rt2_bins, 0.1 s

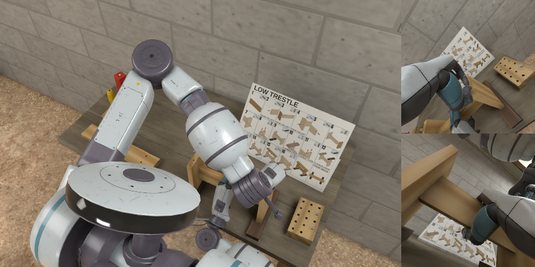R 585 -1 101, 98 0 -18, 18 0 98, 24, tips 22 29 149, 30 80 151, 7 66 151. L 529 -137 211, 14 20 -97, -98 17 -11, 0, tips 24 -46 133, 27 -71 135, 9 -56 79. Base. Camera -73 -300 1222, 53 36 -77, 51 -86 -4

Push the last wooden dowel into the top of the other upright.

0 128 128 128 128 128 128 235 128 128 128 128 128 128 128 128 128 128 128 129 128 128 128 255 128 128 128 128 127 128 128 128 128 128 128 128
